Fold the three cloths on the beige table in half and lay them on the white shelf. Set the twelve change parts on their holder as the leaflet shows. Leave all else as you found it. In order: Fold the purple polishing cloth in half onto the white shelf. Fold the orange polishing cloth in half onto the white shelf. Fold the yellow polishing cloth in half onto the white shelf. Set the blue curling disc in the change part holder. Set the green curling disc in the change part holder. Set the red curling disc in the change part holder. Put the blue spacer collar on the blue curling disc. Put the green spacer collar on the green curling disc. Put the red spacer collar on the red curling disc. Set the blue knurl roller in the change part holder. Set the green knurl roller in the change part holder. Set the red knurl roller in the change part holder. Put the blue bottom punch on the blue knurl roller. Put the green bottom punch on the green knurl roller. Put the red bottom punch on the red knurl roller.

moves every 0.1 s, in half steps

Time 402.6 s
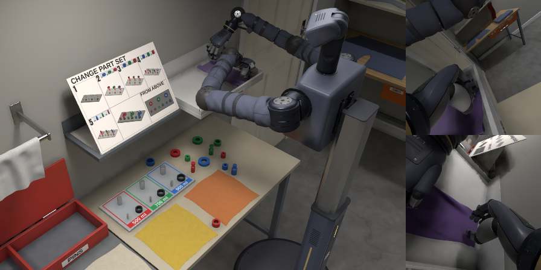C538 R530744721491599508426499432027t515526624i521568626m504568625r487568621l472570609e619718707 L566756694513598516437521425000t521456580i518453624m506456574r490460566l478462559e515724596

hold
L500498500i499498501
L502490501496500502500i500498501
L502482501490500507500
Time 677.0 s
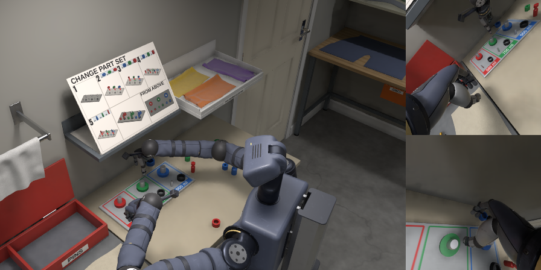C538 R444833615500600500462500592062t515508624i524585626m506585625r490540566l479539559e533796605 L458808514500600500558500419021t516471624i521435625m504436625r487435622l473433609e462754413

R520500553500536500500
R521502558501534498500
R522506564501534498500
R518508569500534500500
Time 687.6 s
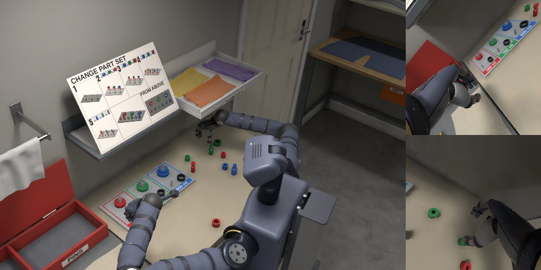C538 R519833672500600500438500578058t515510624i524583625m506583625r490540566l479540559e610786626 L458808514500600500558500419021t516471624i521435625m504436625r487435622l473433609e462754413

R574508565500488500500
R569518562500488500500
R554544548500490500500
R539566534500492500500
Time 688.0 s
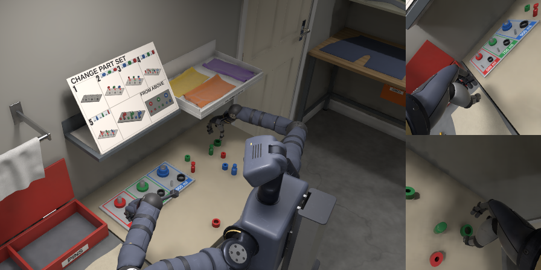C538 R533838685500600499431500572058t515510624i524583625m506583625r490540566l479540559e617782625 L458807514500600500558500419021t516471624i521435625m504436625r487435622l473433609e462754413

R520558517
R506536505
R498524499
R498518499
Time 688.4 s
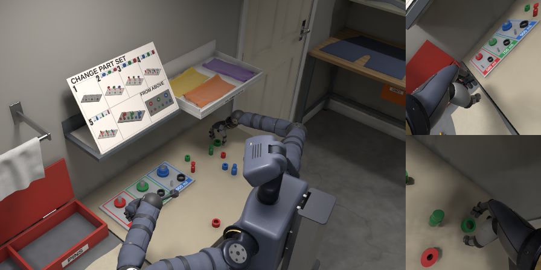C538 R536848687500600499430500571058t515510624i524583625m506583625r490540566l479540559e617784625 L458808514500600500558500419021t516471624i521435625m504436625r487435622l473433609e462754413

R500514500
R502510501
hold
hold
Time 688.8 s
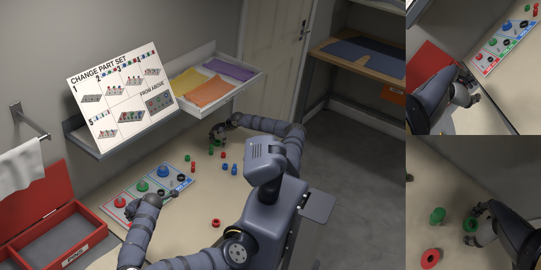C538 R536850687500600499430500571058t515510624i524583625m506583625r490540566l479540559e617785625 L458808514500600500558500419021t516471624i521435625m504436625r487435622l473433609e462754413

hold
Rt500505500i500495500m500495500
hold
Rt500505500i500495500m500495500
Rt500504500i500495500m500495500
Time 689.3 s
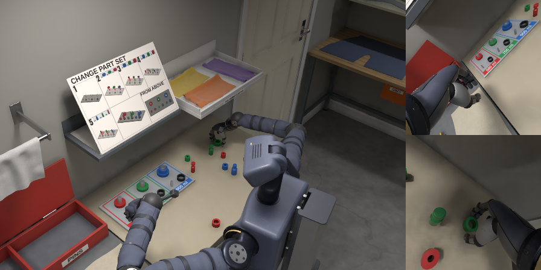C538 R536850687500600499430500571048t515515625i524578626m506577625r490540566l479540559e617785625 L458808514500600500558500419021t516471624i521435625m504436625r487435622l473433609e462754413

Rt500504500i500495500m500495500
Rt500504500i500495500m500495500
Rt500504500i500494500m500495500
Rt500504500i500494500m500495500
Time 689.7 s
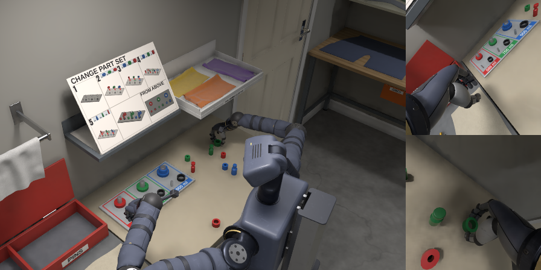C538 R536850687500600499430500571037t515520625i524571626m506571625r490540566l479540559e617785625 L458808514500600500558500419021t516471624i521435625m504436625r487435622l473433609e462754413

Rt500504500i500494500m500495500
Rt500504499i499498499m500499499
Rt501514497i499494498m500495498r500500498l500500499
Rt502524494i498490497m500491497r500500497l500500497
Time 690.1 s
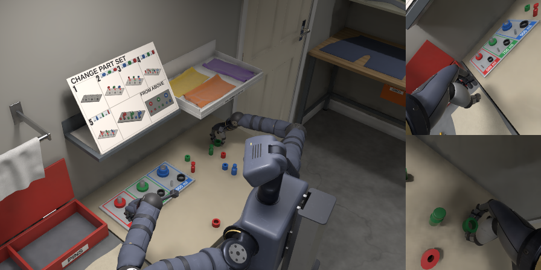C538 R536850687500600499430500571033t515522624i524570625m506570625r490540565l479540559e617785625 L458808514500600500558500419021t516471624i521435625m504436625r487435622l473433609e462754413

Rt502526493i498487497m500489496r500500497
Ri498486497m499487496r500500497l501501498
Rt502525493r500500497l501501498
Rr500500497l501501498
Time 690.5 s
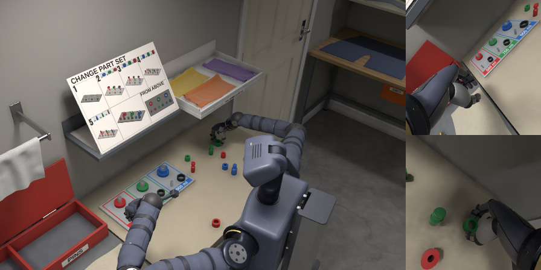C538 R536850687500600499430500571032t515522624i524569626m505569625r490540561l479540555e617785625 L458808514500600500558500419021t516471624i521435625m504436625r487435622l473433609e462754413

Rr500500497l500500498
R500494500
R500482500r500501497l500500498
R500464500
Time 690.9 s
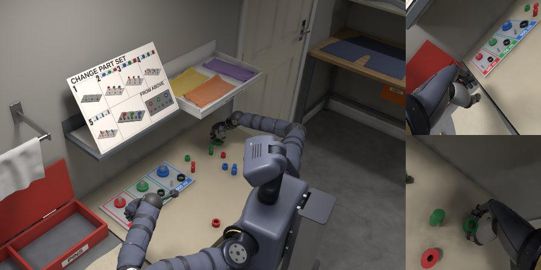C538 R536847687500600499430500571032t515522624i524569626m505569625r490541558l479541553e617784625 L458808514500600500558500419021t516471624i521435625m504436625r487435622l473433609e462754413

R501448498
R492436491r499501499l500501499
R477430478500496500500
R462444461500492500500
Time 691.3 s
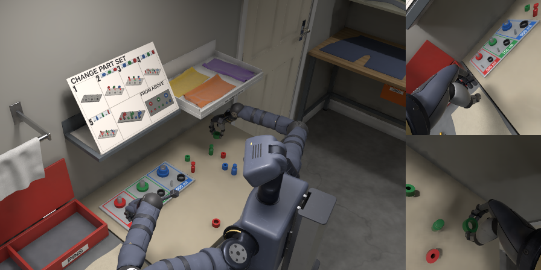C538 R532833684500600500428500570032t515522624i524569626m505569625r490542557l478542552e618782624 L458808514500600500558500419021t516471624i521435625m504436625r487435622l473433609e462754413

R445472446500490500500r500502499l500500499e485500506
R436496439500490500500e477506508
R434500438500490500500
R435500436500490500500
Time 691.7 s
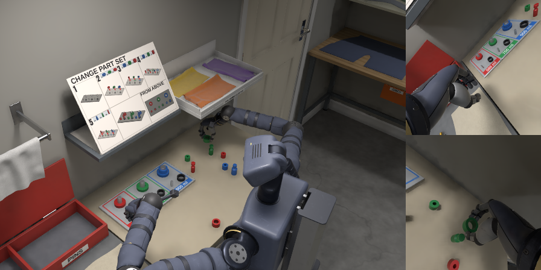C538 R519832670500600500423500564032t515522624i524569626m505569625r490543556l478542551e613783626 L458808514500600500558500419021t516471624i521435625m504436625r487435622l473433609e462754413

R435500436500490500500
R435500436500490500500
R435500436500490500500
R435500436500490500500
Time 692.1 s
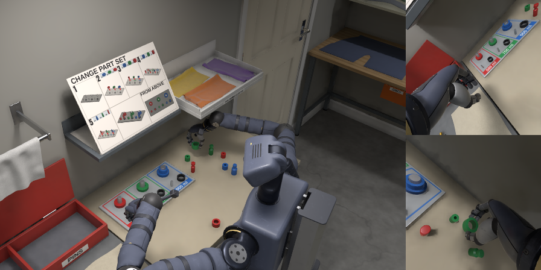C538 R506832658500600500419500559032t515522624i524569626m505569625r490543556l478542551e605788627 L458808514500600500558500419021t516471624i521435625m504436625r487435622l473433609e462754413

R437498438500492500500
R437498438500492500500
R435500436500490500500
R435500436499492502500e440514500
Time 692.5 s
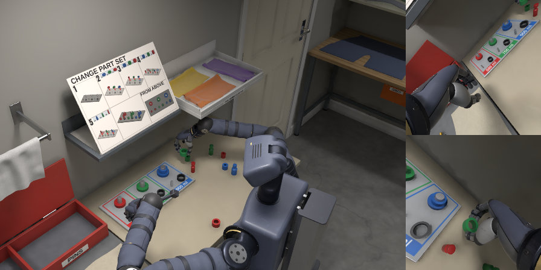C538 R490832642500600500415500553032t515522624i524569626m505569625r490543556l478542551e593793628 L458808514500600500558500419021t516471624i521435625m504436625r487435622l473433609e462754413

R435500436499492502500e438510499
R437500438500492500500
R437500438500492500500
R435498436500492500500
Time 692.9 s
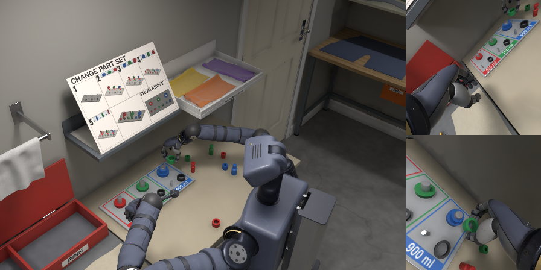C538 R476832628500600500412500547032t515522624i524569626m505569625r490543556l478542551e579796627 L458807514500600500558500419021t516471624i521435625m504436625r487435622l473433609e462754413

R435500436500492500500
R436500439500492500500
R437500438500490500500
R437498438500492500500
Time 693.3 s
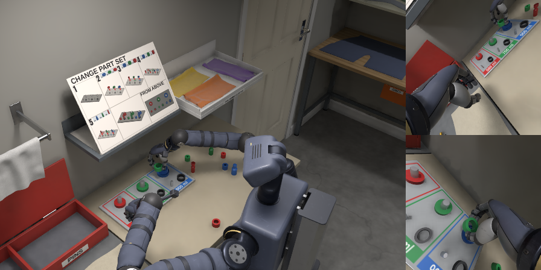C538 R463832616500600500409500542032t515522624i524569626m505569625r490543556l478542551e563798623 L458808514500600500558500419021t516471624i521435625m504436625r487435622l473433609e462754413

R435498436502492501500e433500472
R435502436502490501500e434496471
R437504438499490502500
R452508451499494502500
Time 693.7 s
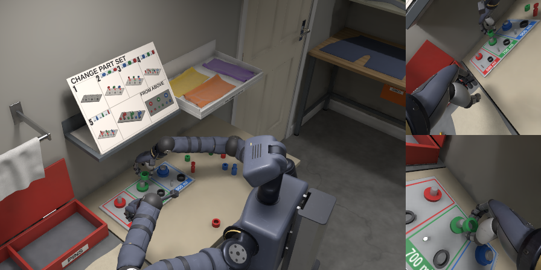C538 R447833601500600499406500535032t515522624i524569626m505569625r490543556l478542551e548798616 L458808514500600500558500419021t516471624i521435625m504436625r487435622l473433609e462754413

R477512478
R498514496
R503510502500500500500
R502506501
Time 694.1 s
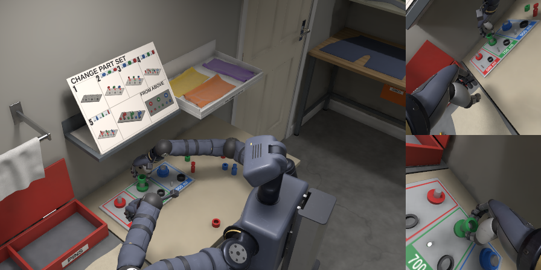C538 R446835600500600500406500535032t515522624i524569626m505569625r490543556l478542551e546800614 L458807514500600500558500419021t516471624i521435625m504436625r487435622l473433609e462754413

hold
hold
hold
hold
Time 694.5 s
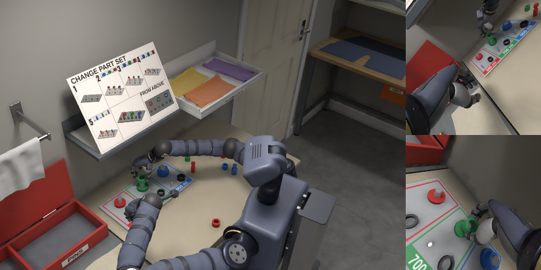C538 R446835600500600500406500535032t515522624i524569626m505569625r490543556l478542551e546800614 L458808514500600500558500419021t516471624i521435625m504436625r487435622l473433609e462754413

hold
hold
R499502502
hold
R500504500
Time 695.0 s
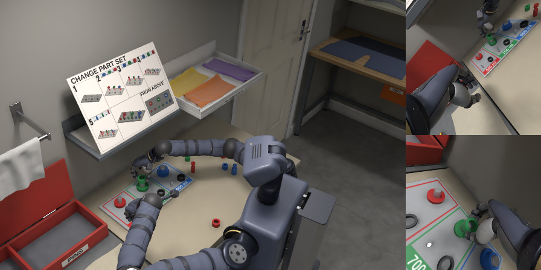C538 R446836600500600500406500535032t515522624i524569626m505569625r490543556l478542551e546800614 L458808514500600500558500419021t516471624i521435625m504436625r487435622l473433609e462754413

R501506498
R501506498
R500506500
R502508501
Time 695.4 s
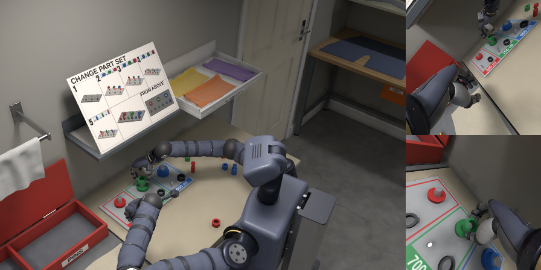C538 R446837600500600500406500535032t515522624i524569626m505569625r490543556l478542551e546801613 L458808514500600500558500419021t516471624i521435625m504436625r487435622l473433609e462754413

R500514500
R500518500
R500520500
R500520500
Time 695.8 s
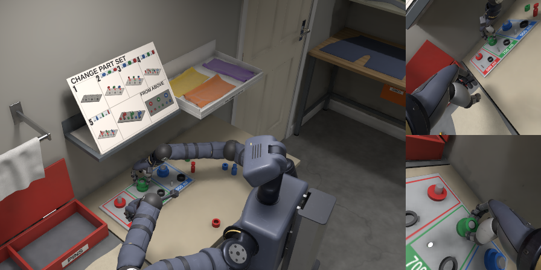C538 R446841600500600500406500535032t515522624i524569626m505569625r490543556l478542551e546802613 L458808514500600500558500419021t516471624i521435625m504436625r487435622l473433609e462754413

R500516500
R500510500
R500506500
R500504500
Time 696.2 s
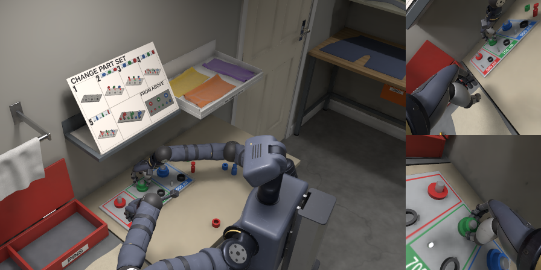C538 R446843600500600500406500535032t515522624i524569626m505569625r490543556l478542551e547804613 L458807514500600500558500419021t516471624i521435625m504436625r487435622l473433609e462754413

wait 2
R500502500t501513497i499493498m501494498
R500500500t500501500i500500501m500499500
Rt500499500i500502500m500501500
Rt500498500i500503500m499503500
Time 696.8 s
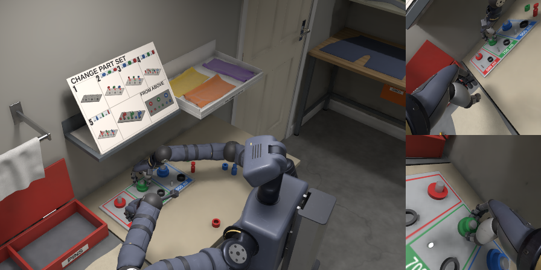C538 R446843600500600500406500535036t514520625i524570626m505570625r490543556l478542551e547804613 L458808514500600500558500419021t516471624i521435625m504436625r487435622l473433609e462754413

Rt500497500i500504500m500504500
Rt500493500i500508500m500508500r500499502l500499501
Ri500508500m501508500r500496504l501497503
Rr500499505l501498505
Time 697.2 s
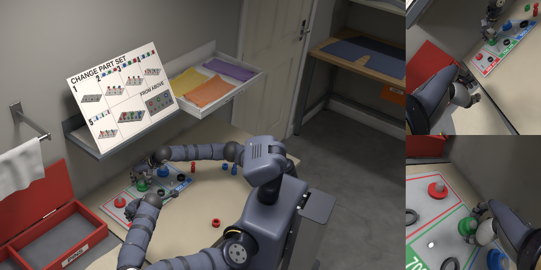C538 R446844600500600500406500535050t514514625i524579626m506579625r490541559l478539553e547804613 L458808514500600500558500419021t516471624i521435625m504436625r487435622l473433609e462754413

Rr500499503
Rt501500500r500501504l500500502
Rr500501503l500500502
Rr500501503 Lt499504501i500494502m500497501r500501499
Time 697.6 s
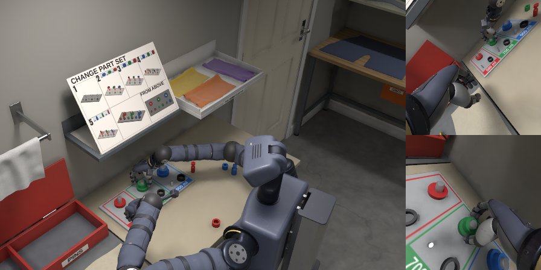C538 R446843600500600500406500535052t515513624i524580626m506580625r490542563l478539557e547804613 L458808514500600500558500419021t515471624i521435625m504436625r487435622l473433609e462754413

Rr500500502l501500502 Lt499517503i501481503m500487503r501511493l501505498
Lt499530501i502472501m501472502r502525473l505519488
Rr500499501l500500502 Lt500534498i502468497m502467500r503523458l507528469
Rr500499501 Lt501525496m502472497r501511459l505520459
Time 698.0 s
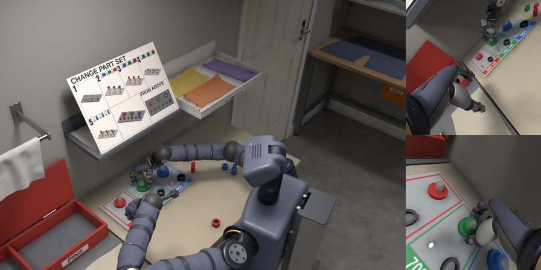C538 R446843600500600500406500535052t515513624i524580626m506580625r490541565l479539559e547804613 L458808514500600500558500419087t515504625i523401626m505404627r490461585l479459586e462754413

Rl500500501 Li501489497r500500476l501507466
Lr500499488
hold
R502498501 Lt500497501i500503500m500505500l500500498
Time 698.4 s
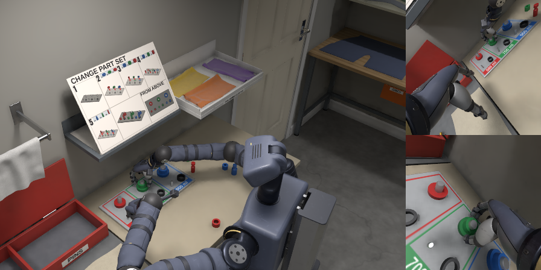C538 R446843600500600500406500535052t515513624i524580626m506580625r490541566l479539559e547804613 L458808514500600500558500419096t515512623i523398626m506394625r490460567l479461561e462754413

R502488501 Lt500489501i500510500m500513500
R500476500 Lm500513500
R500464500 Lt500488500i500506498m500512500
R507458500500498500500 L504502501500502500500t500489500i500508499m500512500
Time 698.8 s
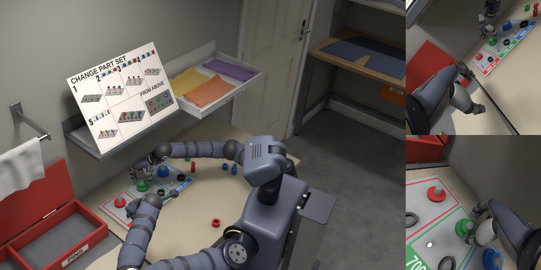C538 R446837600500600500406500535052t515513624i524580626m506580625r490541566l479539559e546802613 L458808514500600500558500418074t515498624i523409625m506410625r490460567l478461560e462754413

R535462514500494500500 L526512512500512500500t500488500i500510500m500511500
R564470528500488500500e561486538 L551524526500520500500t500489500i500506500m500505499r500499498l501500499
R582484534500486500500e580488543 L563530532500524500500t500498500m501502500r500499499l501500500
R585496536498484499500e588490539 L565530534500526500500t500494500i500504500m500504500
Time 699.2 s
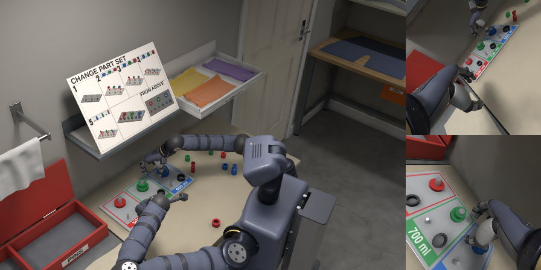C538 R458832605499600501404499528052t515513624i524580626m506580625r490541566l479539559e558799620 L467812518500600500547500412056t515488624i523417625m506418625r490460566l479461559e459755418

R586500535498484499500 L562528531500526500500t501481498i500511500m500511499r500500498l500499498
R585500534500484500500 L560528530500526500500t500495500i500503500m500502500r500501500l500499500
R586502535498484499500 L560528530500526500500t499506500i500497500m500496501r500500501
R585500536498484499500 L562528531500526500500l500500501
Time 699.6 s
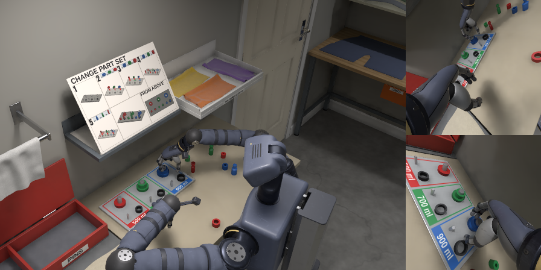C538 R479832613500600500401500514052t515513624i524580626m506580625r490541566l479539559e579797626 L482819526500600499526499403049t515484624i523420625m506420625r490460566l479460559e455756428

R585500536498486499500 L562528531501526498500
R584500535498486499500 L562528531501526498500t500502500e488506559
R584500535500486500500 L560528530500526500500
R585500536500486500500 L563528530500526500500
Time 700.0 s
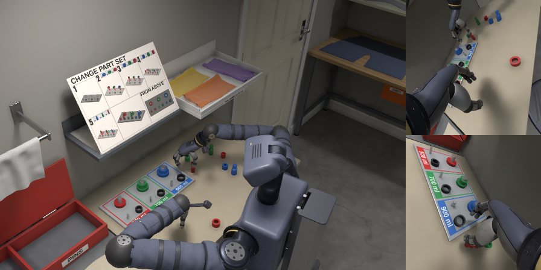C538 R498832621499600500400499504052t515513624i524580626m506580625r490541566l479539559e599791628 L495826533500600499506499400054t515487624i523419625m506419626r490460566l478460559e453757442

R586500535498484499500 L563526532502526501500
R586500535498484499500 L562524531503526500500
R585500536500486500500 L562520531501524498500
R584500535500486500500 L563518532500524500500e508508576
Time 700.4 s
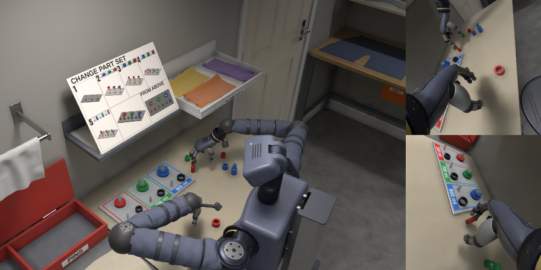C538 R517832629499600500400499492052t515513624i524580626m506580625r490541566l479539559e618781624 L509830540500600500487500401054t515487624i523419625m506419626r490460566l478460559e452762457

R584500535498484499500 L564520531500524500500e512506577
R585502536498484499500 L564520531500524500500
R584508535500484500500 L562524531500526500500
R579520532501484498500 L557530530501526498500
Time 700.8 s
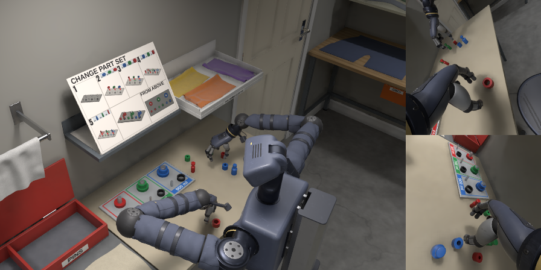C538 R535834637500600500402500480052t515513624i524580626m506580625r490541566l479539559e630770619 L523836547500600499468499405054t515487624i523419625m506419626r490460566l478460559e455764474

R564544525501488498500 L548542523501524498500
R544562518500492500500 L537552518501518498500
R523556510498494499500 L518546509500510500500
R506538502 L505532504
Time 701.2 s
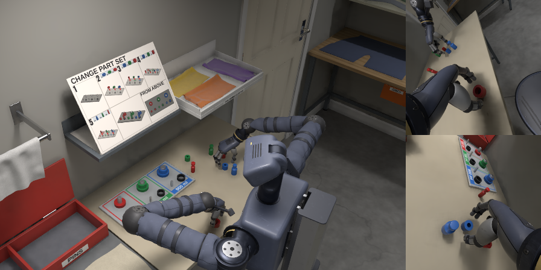C538 R544845641500600499403500474052t515513624i524580626m506580625r490541566l479539559e632768617 L530846551500600499457499410054t515487624i523419625m506419626r490460566l478460559e458771483

R498522499 L500524500
R500516497 L500518497
R501514498 L498514499
R500510500 L498510499
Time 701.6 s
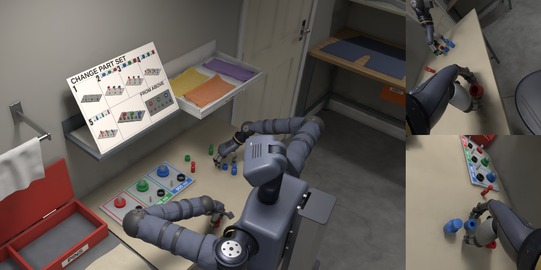C538 R544849640500600500403500474052t515513624i524580626m506580625r490541566l479539559e631769618 L530849551500600500457500410054t515487624i523419625m506419626r490460566l478460559e458775483

hold
R500502500
L500500500
hold
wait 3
